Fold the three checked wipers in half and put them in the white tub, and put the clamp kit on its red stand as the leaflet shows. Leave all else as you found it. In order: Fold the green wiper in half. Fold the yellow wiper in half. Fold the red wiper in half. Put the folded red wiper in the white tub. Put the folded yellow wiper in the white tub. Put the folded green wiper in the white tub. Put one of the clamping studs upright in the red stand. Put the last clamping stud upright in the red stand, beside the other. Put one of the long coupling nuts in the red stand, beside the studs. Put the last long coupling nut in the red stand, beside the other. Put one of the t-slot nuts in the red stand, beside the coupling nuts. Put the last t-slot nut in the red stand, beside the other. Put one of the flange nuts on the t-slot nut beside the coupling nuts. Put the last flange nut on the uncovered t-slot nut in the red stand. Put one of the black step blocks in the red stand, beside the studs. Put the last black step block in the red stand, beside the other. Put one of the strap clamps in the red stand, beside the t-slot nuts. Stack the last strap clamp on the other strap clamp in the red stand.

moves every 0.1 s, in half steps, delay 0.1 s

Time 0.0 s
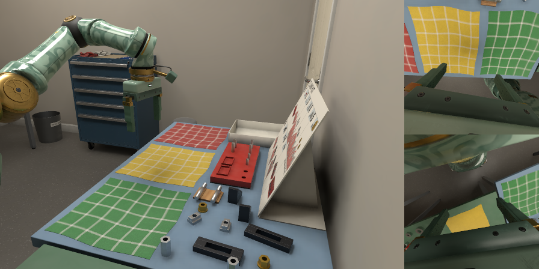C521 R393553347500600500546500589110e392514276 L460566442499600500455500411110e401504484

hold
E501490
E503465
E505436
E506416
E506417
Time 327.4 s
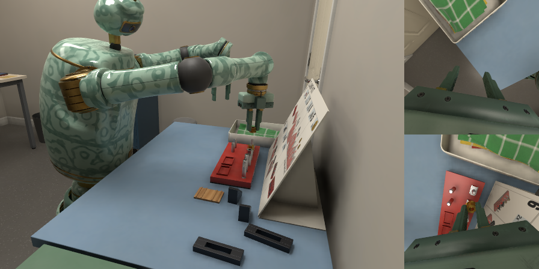C521 R546583483499600500597501524019e495528431 L522575556500600500409500458055e479531614

R503520510
R501514502499500498500
R500508500
R498504501
R498502501
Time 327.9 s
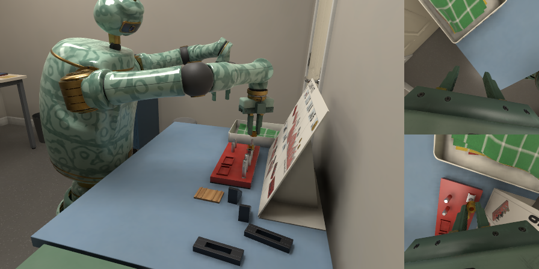C521 R547588487500600500597500524019e496531435 L522575556500600500409500458055e479531614

hold
hold
hold
R497502499
R497504499
R497506499
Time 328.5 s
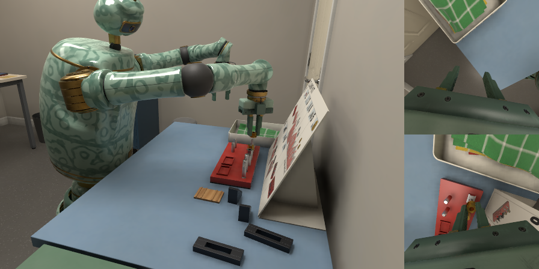C521 R547589487500600500597500524019e496531435 L522575556500600500409500458055e479531614

R497506499
R497506499
R497508499
R497510499
R497510499
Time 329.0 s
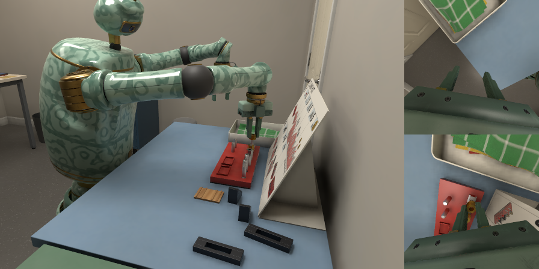C521 R547591487500600500597500524019e496532434 L522575556500600500409500458055e479531614

R500508500
R499510498
R499510498
R499510498
R500510500
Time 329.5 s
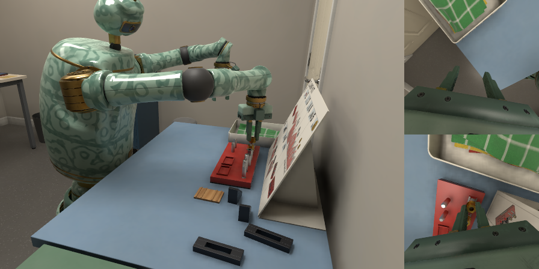C521 R547594487500600500597500524019e496534434 L522575556500600500409500458055e479531614

R499510498
R497508499
R497508499
R499510498
R500498500
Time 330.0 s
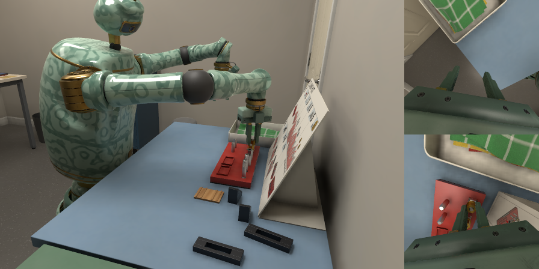C521 R547596487500600500597500524019e497535434 L522575556500600500409500458055e479531614

hold
hold
R497498499
hold
hold
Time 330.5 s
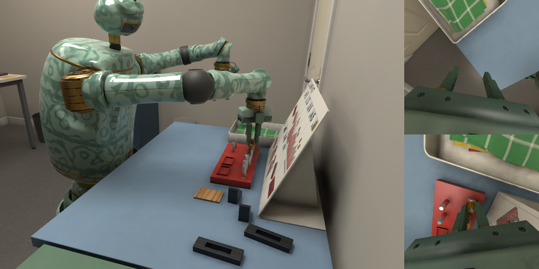C521 R547596487500600500597500524019e497535434 L522575556500600500409500458055e479531614

R499498498500500500510
hold
hold
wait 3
R498484501
R497470499
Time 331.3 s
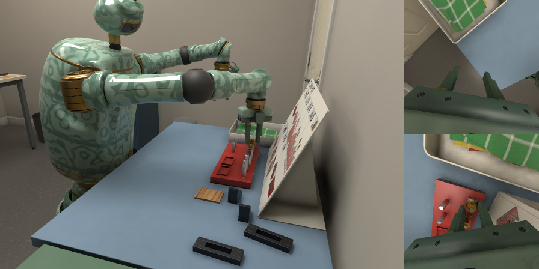C521 R547596487500600500597500524029e497535434 L522575556500600500409500458055e479531614

R495460496
R494458490
R490458478501508502500
R485458465501516502500
R480466449501518502500
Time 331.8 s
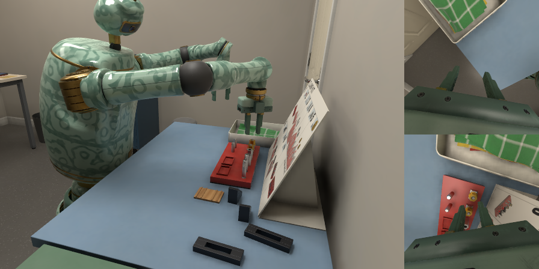C521 R545585483500600500598500520029e496529431 L522575556500600500409500458055e479531614

R477476439500520500503
R476486433500520500500
R477492431500520500500
R476496426501520502500
R476496426501520502504
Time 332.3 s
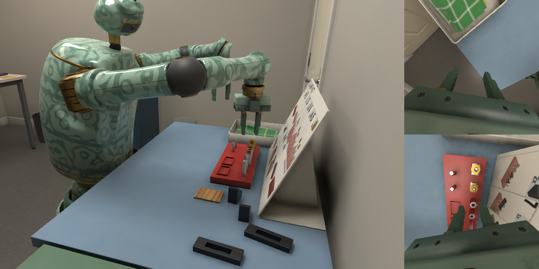C521 R540580466501600500600499502032e491526414 L522575556500600500409500458055e479531614

R476496426499518503500
R475496427498520501500
R476496429498520501500
R477496428500520500500
R476500426500520500500
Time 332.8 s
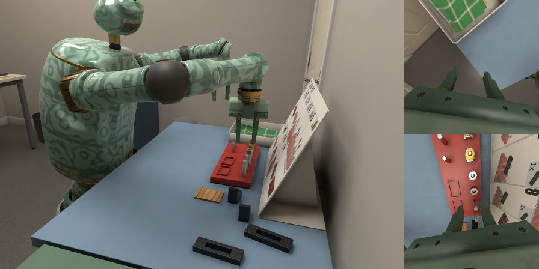C521 R534580447500600500599500483036e482526397 L522575556500600500409500458055e479531614

R476502426501520502503
R476504426499518503500
R477504428498518501500
R478506430500520500500
R480512433500518500500
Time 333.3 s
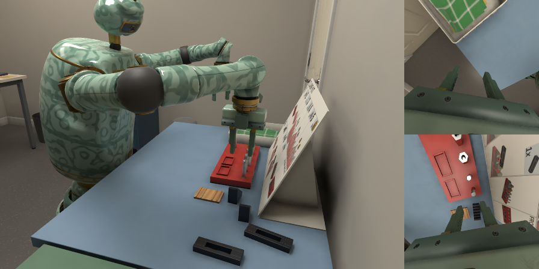C521 R528581427500600501594500466039e471527383 L522575556500600500409500458055e479531614

R482520441498512501500
R484524452
R489530460
R490532466
R492534477
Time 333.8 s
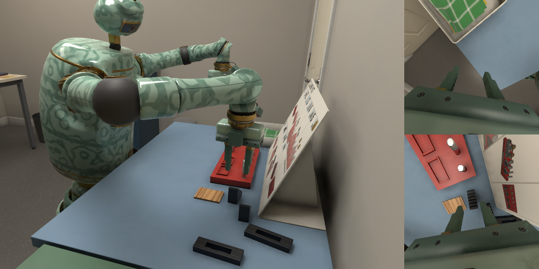C521 R525587413500600500591500459039e462531376 L522575556500600500409500458055e479531614

R495532487
R498532492
R498532497
R497532499
R498530501
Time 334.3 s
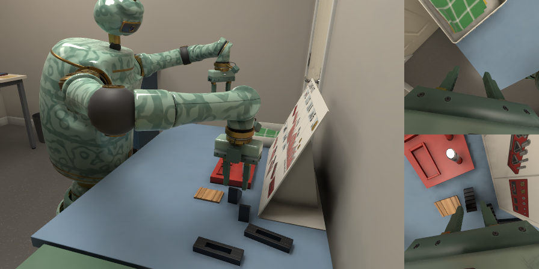C521 R524596410500600500591500459039e460535374 L522575556500600500409500458055e479531614

R500524500
R500516500
R498508501
hold
hold
